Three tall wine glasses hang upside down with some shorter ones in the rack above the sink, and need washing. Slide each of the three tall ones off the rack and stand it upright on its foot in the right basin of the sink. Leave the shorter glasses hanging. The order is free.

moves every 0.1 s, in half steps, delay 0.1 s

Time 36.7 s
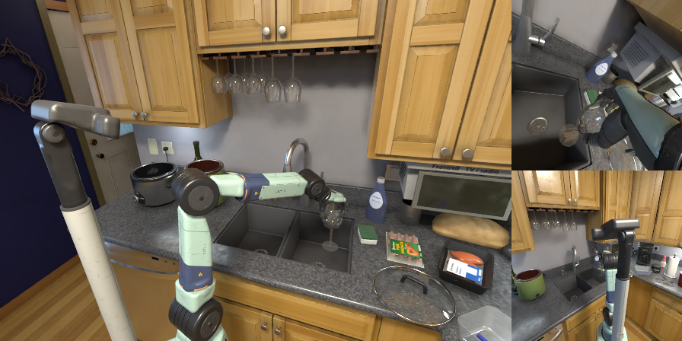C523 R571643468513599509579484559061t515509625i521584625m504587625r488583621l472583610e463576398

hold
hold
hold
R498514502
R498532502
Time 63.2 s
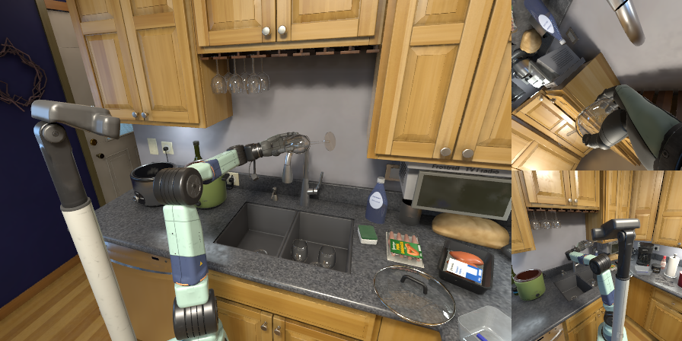C523 R541581489576476440563504578063t516507624i521584625m504585625r487581621l472584610e449578410

R563574500562504554500
R562574504564504552500
R566574508564504552500
R565574512564504550500
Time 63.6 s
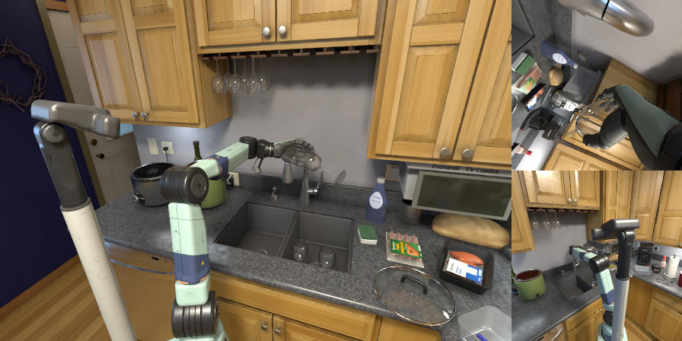C523 R551596488574524438565497576063t515506625i521584625m504585625r487581621l473584610e453578413

R567574516564504550500
R566574520564504550500
R568572524564504550500
R565572528564504550500
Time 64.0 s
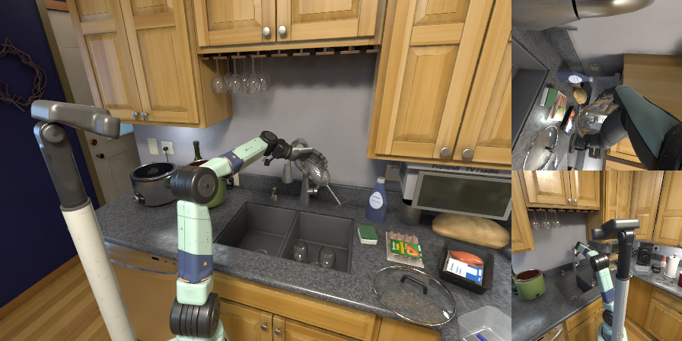C523 R562610492558566453569489571063t515506625i521584625m504585625r487581621l472584610e459579416

R567574532566504550500
R570578539565504548500
R577588550563504546500
R576590556554502537500
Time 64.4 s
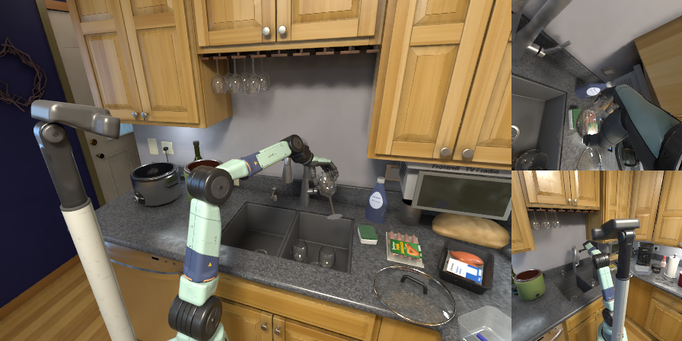C523 R573624499533593482575486565063t514506624i521584625m504585625r487581621l472584610e470582419

R570586555539502527500
R555572547524502515500
R540554537513500508500
R523534525506500503500
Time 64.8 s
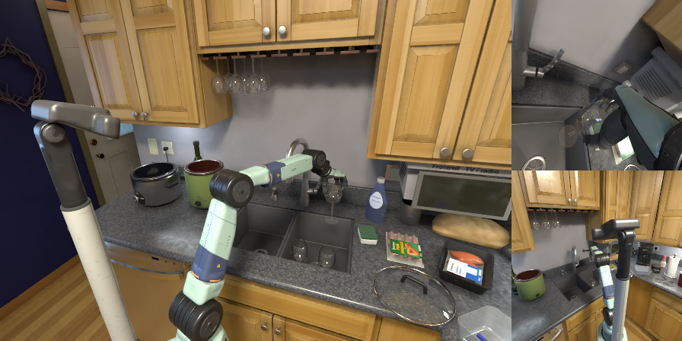C523 R584639509514599507579485559063t514506624i521584625m504585625r487581621l472584610e484588424

R510516513
R503506504
hold
hold
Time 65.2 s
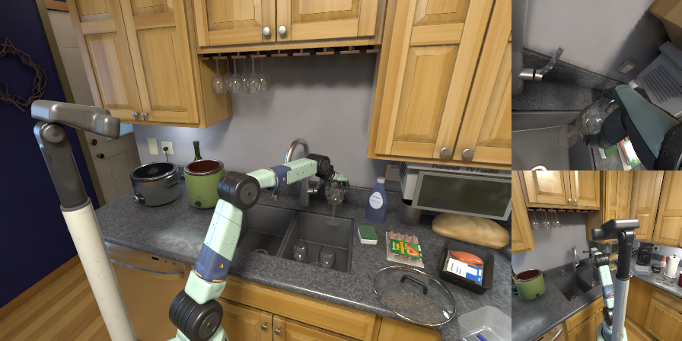C523 R587644512513599509579484559063t514506624i521584625m504585625r487581621l472584610e488590426

R500516500
R500534498
R498562498
R498582498
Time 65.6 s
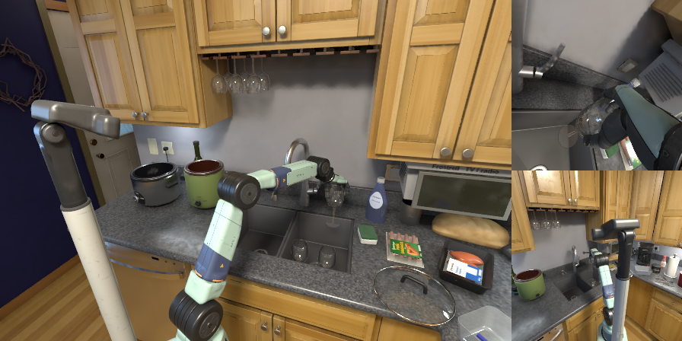C523 R587647512513599509579484559063t514506624i521584625m504585625r487581621l472584610e488590427

R498604498t502528497m499492499r501497500
R498620498498500498500
R498630498
R498632498
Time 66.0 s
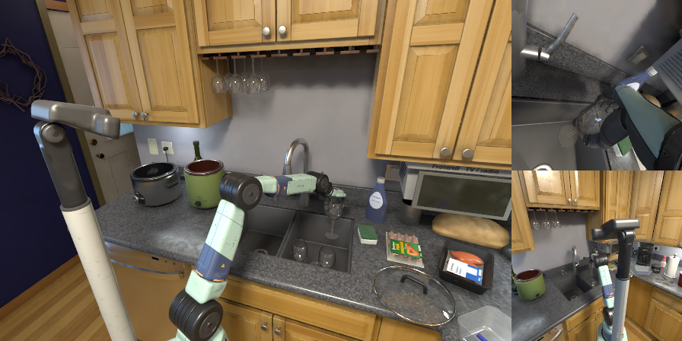C523 R587665512513599509579484559063t515506625i521584625m503585625r488581622l472584610e489592429

R500620498
R500606500
R500582500
R500562500
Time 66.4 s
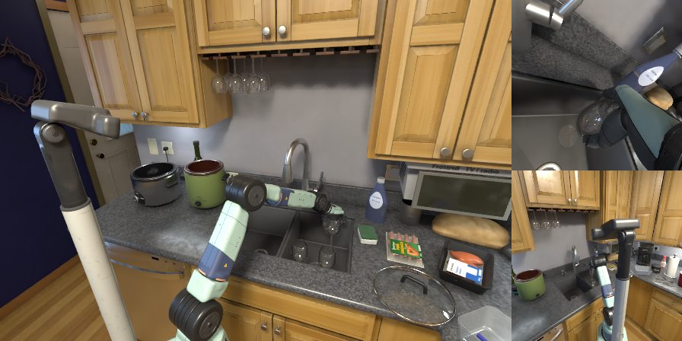C523 R587686512514599509579484559063t515506625i521584625m503585625r488581622l472584610e493597434

R500542500
R500530500
R500524500
R498520500
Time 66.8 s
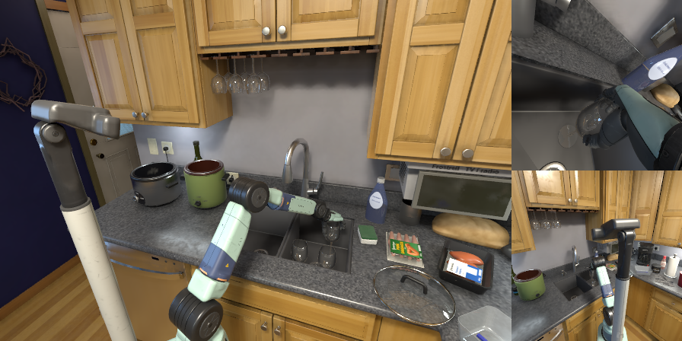C523 R587693512514599509579484559063t515506625i521584625m503585625r488581622l472584610e495600436

R498512500
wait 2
Rt501522498i500487499m500494499r501499500
Rt500507500i500496500m500498500r500499500
R500504500t500499500i500501500m500501500r500501500l500501500
Rt500497500i500503500m500503500r500503500
R500502500t500495500i500505500m500505500r500505500l500505500
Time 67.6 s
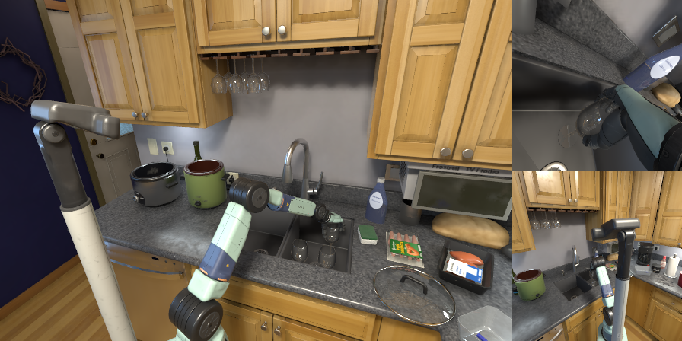C523 R587695512514599509579483559065t515505624i521585625m503586625r488581622l472584610e495600437

R500498500t500485499i500518500m500518500r500520501l500515495
R500484500t500484498i500520498m501519500r500524500l500516494
R500472500i500513498r500518499
R500458500t501496499l500507496
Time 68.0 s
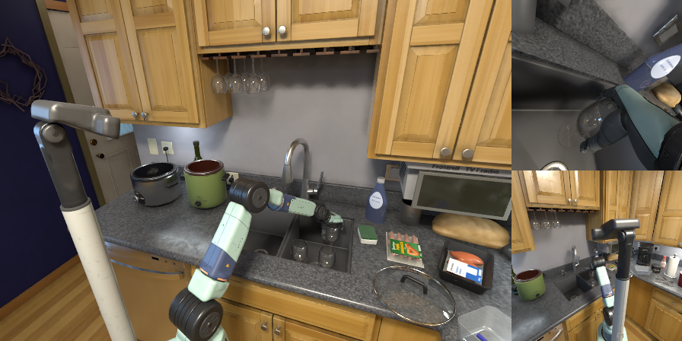C523 R587695512514599509579484559089t515494624i521599626m503597626r487594623l472594608e495600437

R500450498m500501500l499505497
R500434500t500501500
R500418498l499504498
R498398498
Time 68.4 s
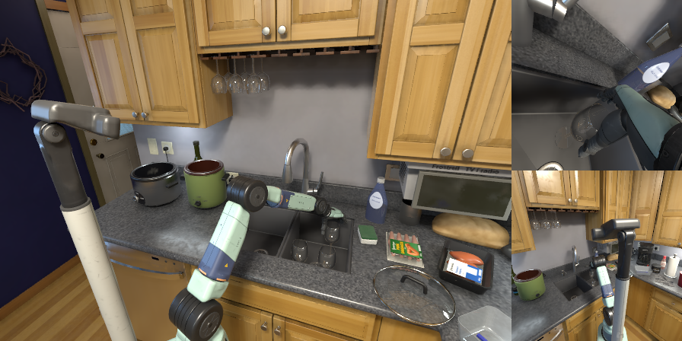C523 R587686511514599509579484559096t515487623i521606624m504607625r487607621l472601604e493597434

R495386489e469468472
R487378476
R479382461
R469390444
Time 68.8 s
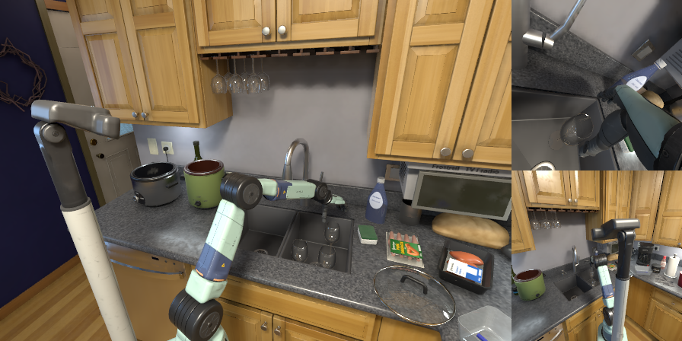C523 R586668510514599509579484559096t515488623i521606624m504607625r487607621l472605602e488592429

R464400431
R457412420
R452420414
R449428407
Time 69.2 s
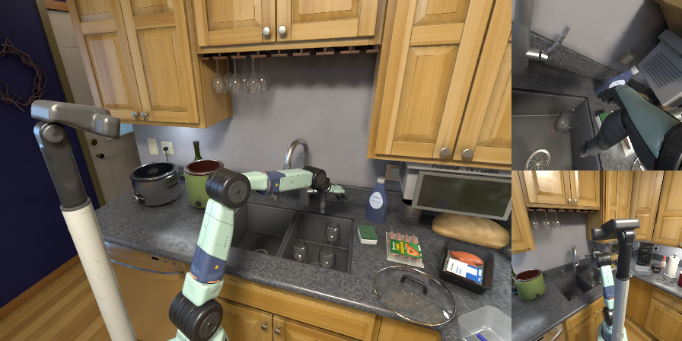C523 R580650499514599509579484559096t515488623i521606624m504607625r487607621l472605602e480583418

R447432403
R449438403
R451442407
R456450416
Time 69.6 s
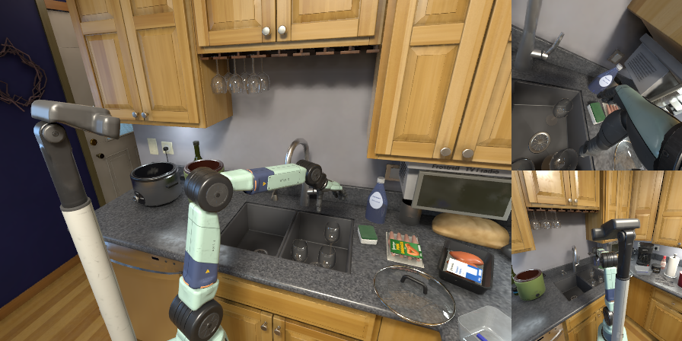C523 R572638483514599509579483559096t515488623i521606624m504607625r487607621l472605602e468577403

R462458429
R472468448
R480476463
R489486478
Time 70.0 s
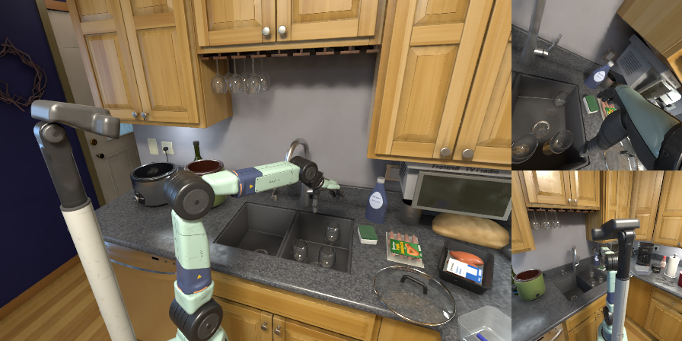C523 R565630469514599509579483559096t515488623i521606624m504607625r487607621l472605602e459575392

hold
hold
hold
hold
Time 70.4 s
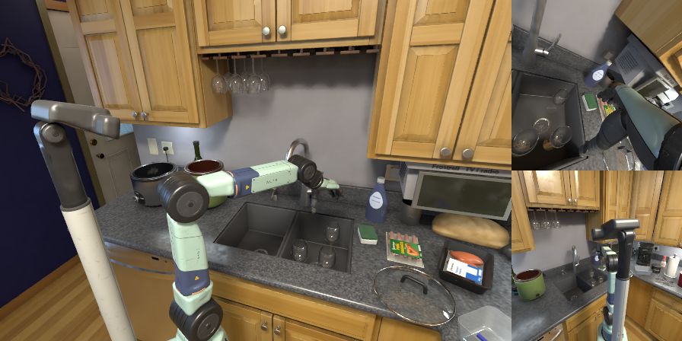C523 R564628467514599509579484559096t515488623i521606624m504607625r487607621l472605602e457575390

hold
hold
hold
hold
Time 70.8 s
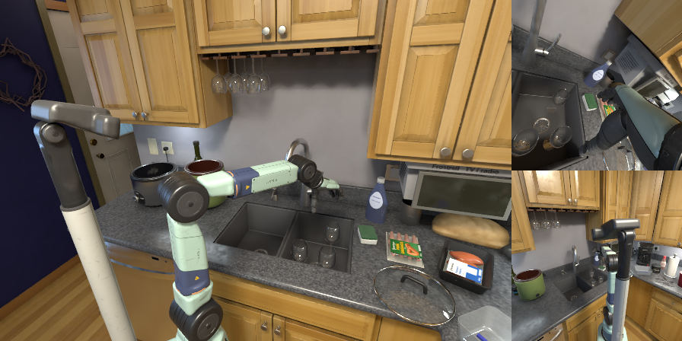C523 R564628467514599509579484559096t515488623i521606624m504607625r487607621l472605602e457575390

hold
hold
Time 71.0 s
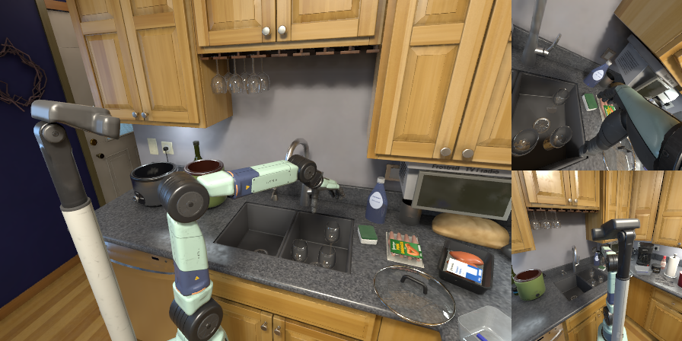C523 R564628467514599509579484559096t515488623i521606624m504607625r487607621l472605602e457575390

hold
hold
hold
hold
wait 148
done
